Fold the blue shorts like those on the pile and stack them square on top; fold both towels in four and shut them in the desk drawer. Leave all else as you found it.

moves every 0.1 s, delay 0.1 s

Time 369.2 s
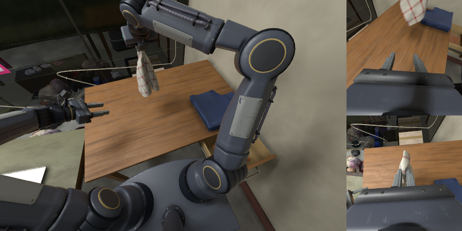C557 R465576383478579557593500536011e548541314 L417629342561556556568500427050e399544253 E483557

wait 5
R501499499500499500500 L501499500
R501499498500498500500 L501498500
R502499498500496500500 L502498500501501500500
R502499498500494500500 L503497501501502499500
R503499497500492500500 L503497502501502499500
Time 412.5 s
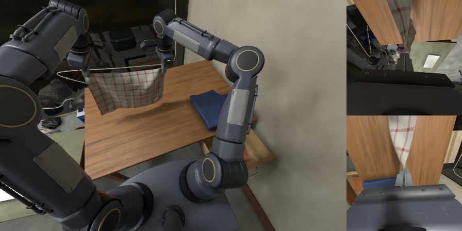C557 R488610389493599512461487591002e555563336 L407593359464593509509513401002e433537275 E483557

R502497505505502491500 L496523500502490496500
R501498504505501492500 L497521500502491496500
R502498503504501493500 L497519500502492497500
R502498503503501494500 L497516500502493497500
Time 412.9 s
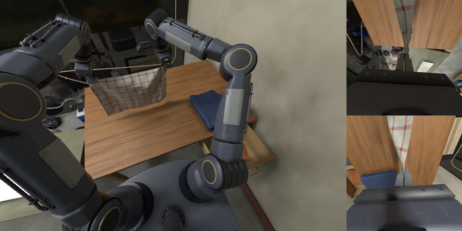C557 R489609392506598519461485591002e549562336 L406603360468595506524514404002e432539278 E483557

R501498502503501495500 L499513500501495498500
R500499501502501496500 L499509500500496499500
R501499500 L499505499
R501499499501500499500 L500502499501499499500
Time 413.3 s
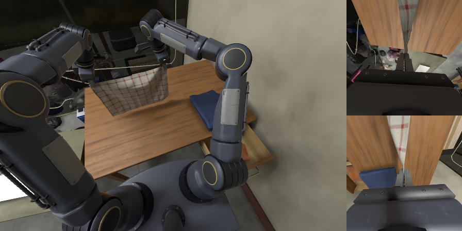C557 R489609393513597521462485591002e546561336 L405609361470595505531515406002e431540280 E483557

hold
hold
hold
hold
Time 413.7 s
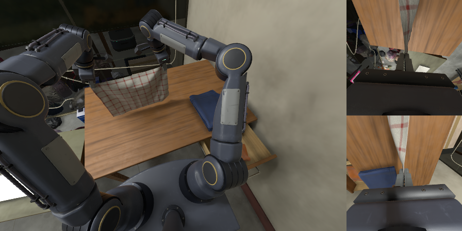C557 R489609393514597522461485591002e545561336 L405609361471595506532515406002e431540280 E483557

hold
hold
L501499499
hold
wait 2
